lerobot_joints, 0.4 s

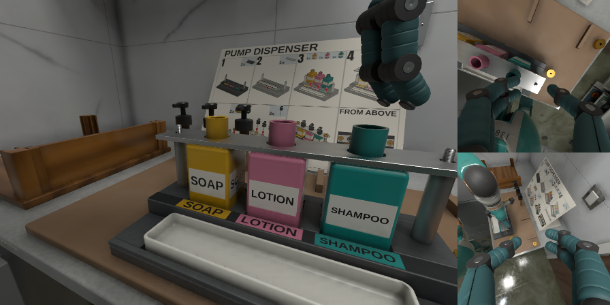R joints 32 107 33 96 130 -94 71, 359 -349 436, 50 47 -73, 78 -61 14, 38, tips 0 -28 145, 12 26 147, -12 26 147. L joints 121 17 -75 82 -72 91 1, 365 -137 166, 1 2 -100, 2 -100 -2, 42, tips 0 30 145, 12 -29 146, -12 -29 146. Torso joints 470. Base. Head 4 17. Camera 201 6 165, 95 6 -30, 6 -100 0
{"right_j1.pos": 31.9, "right_j2.pos": 107.1, "right_j3.pos": 32.6, "right_j4.pos": 96.4, "right_j5.pos": 129.9, "right_j6.pos": -93.6, "right_j7.pos": 70.7, "right_grip.pos": 30, "right_thumb_x.pos": 0.0, "right_thumb_y.pos": -28.2, "right_thumb_z.pos": 145.3, "right_index_x.pos": 11.5, "right_index_y.pos": 26.4, "right_index_z.pos": 146.7, "right_middle_x.pos": -11.5, "right_middle_y.pos": 26.4, "right_middle_z.pos": 146.7, "left_j1.pos": 121.4, "left_j2.pos": 17.2, "left_j3.pos": -75.2, "left_j4.pos": 81.6, "left_j5.pos": -71.7, "left_j6.pos": 91.3, "left_j7.pos": 1.5, "left_grip.pos": 33, "left_thumb_x.pos": 0.0, "left_thumb_y.pos": 30.2, "left_thumb_z.pos": 145.2, "left_index_x.pos": 11.5, "left_index_y.pos": -29.3, "left_index_z.pos": 146.4, "left_middle_x.pos": -11.5, "left_middle_y.pos": -28.6, "left_middle_z.pos": 146.4, "t1.pos": 469.8, "forward.pos": 0.0, "left.pos": 0.0, "turn_left.pos": 0.0, "pan.pos": 3.7, "tilt.pos": 17.5}

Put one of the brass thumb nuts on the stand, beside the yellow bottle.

{"right_j1.pos": 31.6, "right_j2.pos": 107.0, "right_j3.pos": 32.3, "right_j4.pos": 96.5, "right_j5.pos": 129.9, "right_j6.pos": -93.4, "right_j7.pos": 70.6, "right_grip.pos": 30, "right_thumb_x.pos": 0.0, "right_thumb_y.pos": -28.6, "right_thumb_z.pos": 145.8, "right_index_x.pos": 11.5, "right_index_y.pos": 26.8, "right_index_z.pos": 146.8, "right_middle_x.pos": -11.5, "right_middle_y.pos": 26.8, "right_middle_z.pos": 146.8, "left_j1.pos": 125.1, "left_j2.pos": 11.8, "left_j3.pos": -80.0, "left_j4.pos": 74.5, "left_j5.pos": -66.8, "left_j6.pos": 86.4, "left_j7.pos": 42.4, "left_grip.pos": 33, "left_thumb_x.pos": 0.0, "left_thumb_y.pos": 30.4, "left_thumb_z.pos": 145.7, "left_index_x.pos": 11.5, "left_index_y.pos": -29.0, "left_index_z.pos": 146.3, "left_middle_x.pos": -11.5, "left_middle_y.pos": -29.3, "left_middle_z.pos": 147.1, "t1.pos": 471.0, "forward.pos": 0.1, "left.pos": 0.0, "turn_left.pos": 0.0, "pan.pos": 3.7, "tilt.pos": 17.5}
